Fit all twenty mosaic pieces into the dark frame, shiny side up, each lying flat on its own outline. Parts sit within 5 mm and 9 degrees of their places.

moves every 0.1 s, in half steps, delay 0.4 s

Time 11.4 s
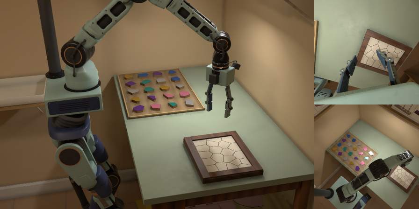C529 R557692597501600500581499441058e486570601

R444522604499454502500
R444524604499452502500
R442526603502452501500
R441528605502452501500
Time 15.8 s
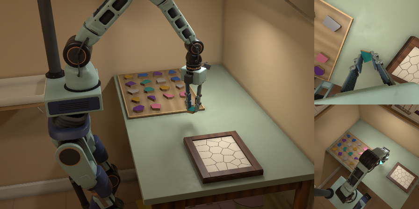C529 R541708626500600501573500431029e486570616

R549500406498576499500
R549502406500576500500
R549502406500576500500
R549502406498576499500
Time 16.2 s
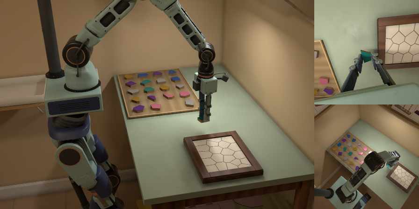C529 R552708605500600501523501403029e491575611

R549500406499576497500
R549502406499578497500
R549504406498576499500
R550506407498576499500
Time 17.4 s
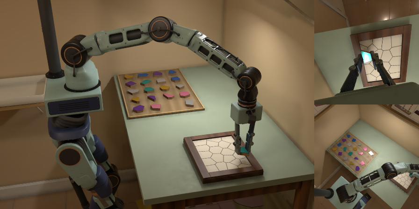C529 R580711550501600501403501476029e507612589

hold
R499506502
R501512503499498502500
R501520503
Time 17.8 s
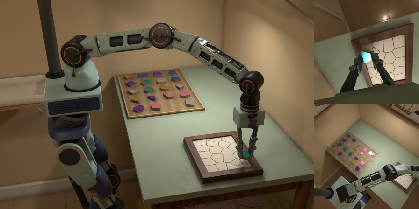C529 R581712549501600500402501480029e508614589

R502526501
R500520500
R502510501
R502504501
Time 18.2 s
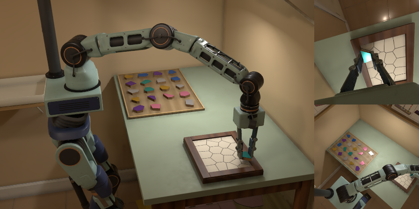C529 R581715549500600500402500479029e508616589

hold
R500502500
hold
hold
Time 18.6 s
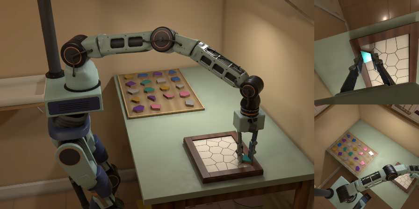C529 R582718549500600500402500479029e508618588

hold
R500500500500500500510
R500500500500500500505
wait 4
R500490500
R500474500
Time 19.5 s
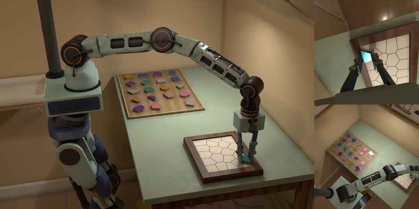C529 R582718549500600500402500479030e508618588

R496464507500500500511
R487466520500498500500
R473474543500494500500
R453480573499492502500e486416567
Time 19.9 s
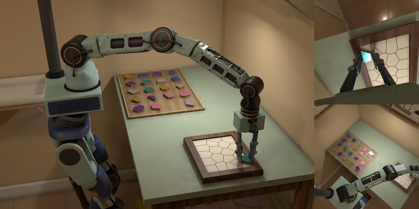C529 R582717549500600500402500479034e508617589

R441488593499490502500e476410577
R435492604500490500500e469416577
R431496606499490502500e466426570
R431498606501488503500e465436563
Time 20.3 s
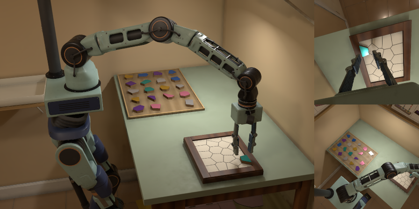C529 R577710556501600500403501476045e506602597

R431500606501488503500
R431500608501488503500
R431500608501488503500
R431500608501490503500
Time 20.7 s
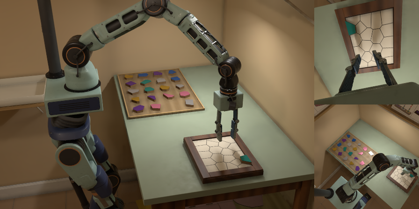C529 R563709579501600499405501468045e498585613

R433500607501490503500
R432500609501488503500
R431500608502488501500
R431500608500488500500
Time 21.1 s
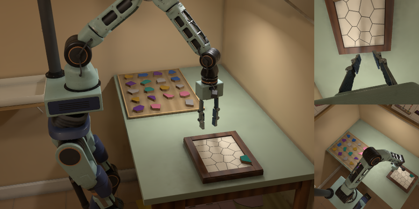C529 R550709600501600499408501461045e491577622

R433500607499488502500
R432500609501488503500
R433502607502490501500
R431502606502490501500
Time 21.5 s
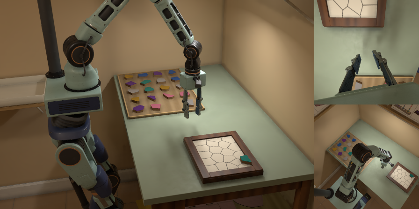C529 R533709626501600500412501452045e479568636

R432502609500488500500
R433504607500488500500
R434508606502488501500
R433512607501488503500
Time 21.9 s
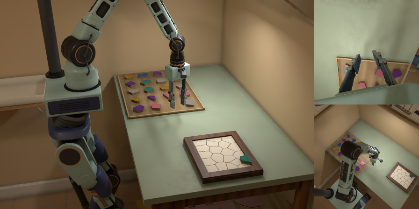C529 R520709647501600500416500446045e471566645

R437514600502490501500
R449516582500492500500
R462518559502494501500
R478520538502496501500
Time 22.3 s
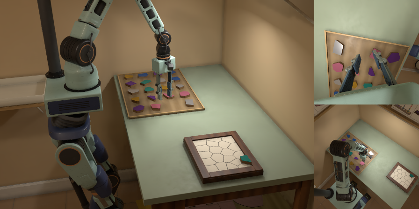C529 R503710673501600500422501438045e458566659

R490514520
R494506508
hold
R500500500500498500500
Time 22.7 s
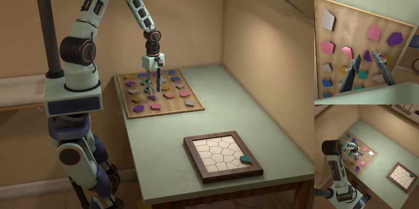C529 R493714689500600500425500433045e453570667

hold
hold
R500514500502498501496
R501530503503498499491
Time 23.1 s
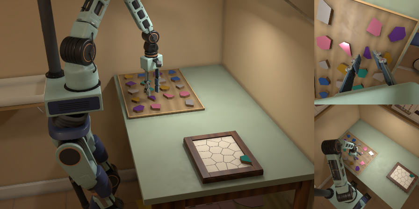C529 R491715691500600500426500433045e453570668

R501530503
R499520502
R500510500
R503506499
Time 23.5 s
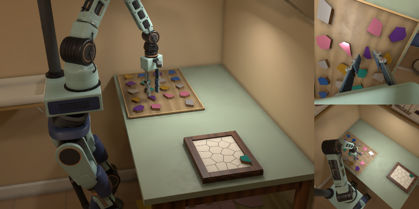C529 R492718691500600501427500432041e455572668

hold
R500500500500500500489
hold
hold
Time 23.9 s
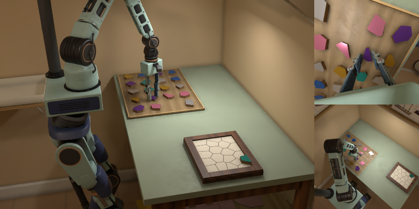C529 R492722691501600501427501432036e457574670

hold
R500498500500500500494
R500482500
R501466498
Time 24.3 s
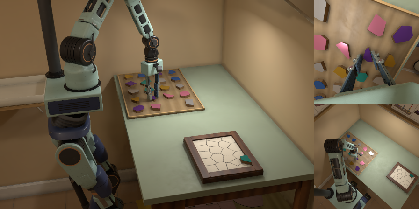C529 R492722691501600501427501432029e457574670

R507458486500496500500
R517460468499492502500
R534466439499488502500
R550472411500484500500
